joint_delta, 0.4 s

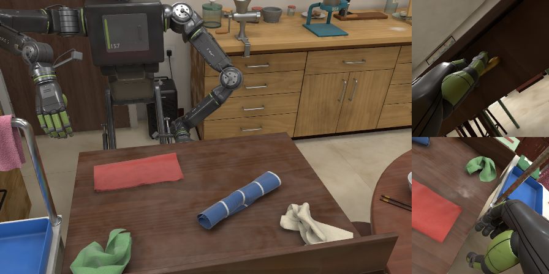R joints 113 49 -115 101 79 -49 56, 558 -190 932, -2 17 -99, 100 9 -1, 36, tips 15 21 124, 21 72 125, 4 72 125, -13 73 121, -27 75 109. L joints 44 36 -117 94 -57 -90 129, 454 160 664, 82 1 -58, -58 2 -82, 0, tips 64 -96 80, 23 -81 105, 5 -84 111, -13 -79 106, -34 -99 105. Torso joints 333. Base. Camera 1528 7 1496, -82 18 -54, 20 98 1

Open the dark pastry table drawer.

R500500500500500500500499t500500500i500500500m500500500r500500500 L496500500502498498502500t501500499i500500500m500499500r500500500l499502501 B500500500
